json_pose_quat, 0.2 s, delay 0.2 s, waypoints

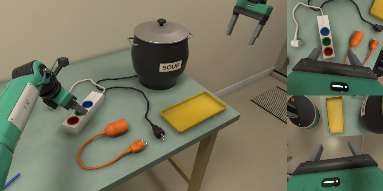R 606 -464 306, 1 23 -97, 100 5 2, 84. L 792 120 129, 16 -50 -85, -97 -26 -3, 84. Camera 172 277 655, 63 -46 -63, -58 -82 1
{"right": {"position": [0.606, -0.464, 0.306], "rotation": [0.077, -0.683, -0.721, -0.090], "gripper": 0.084}, "left": {"position": [0.792, 0.120, 0.129], "rotation": [0.155, 0.761, -0.589, 0.223], "gripper": 0.084}}

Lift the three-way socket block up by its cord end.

{"right": {"position": [0.608, -0.489, 0.309], "rotation": [0.086, -0.760, -0.637, -0.102]}, "left": {"position": [0.830, 0.113, 0.097], "rotation": [0.150, 0.831, -0.457, 0.279]}}
